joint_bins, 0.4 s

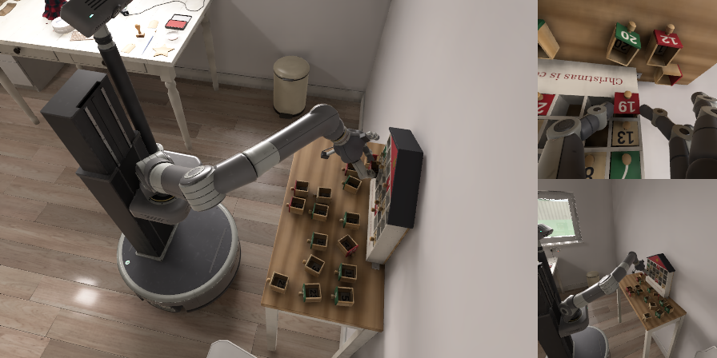R joints 38 55 92 87 -104 73 -60, 785 158 130, 65 13 -75, -14 99 5, 40, tips 0 -34 176, 30 109 169, 0 30 178, -30 108 169. Torso joints 464. Base. Camera 627 -616 1050, -14 56 -81, 97 24 -1

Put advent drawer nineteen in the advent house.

124 129 126 125 122 131 133 43 128 128 128 128 128 128 128 128 128 128 128 128 128 128 128 128
